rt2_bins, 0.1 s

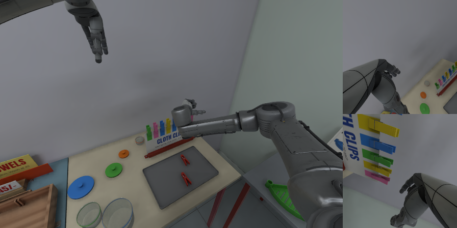R 761 -405 298, 17 -93 -33, 98 17 2, 45, tips 12 9 134, 16 93 136, 7 47 80, -11 44 71. L 676 20 638, 0 0 -100, -100 0 0, 104, tips 9 10 133, 25 -112 135, 7 -113 135, -11 -113 131. Base. Camera 142 -30 736, 79 -27 -56, -32 -95 0

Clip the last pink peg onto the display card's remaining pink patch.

0 117 126 131 128 128 128 143 128 128 128 128 128 128 128 128 128 128 128 128 128 128 128 128 128 128 0 128 128 128 128 128 128 128 128 128 128 128 128 128 128 128
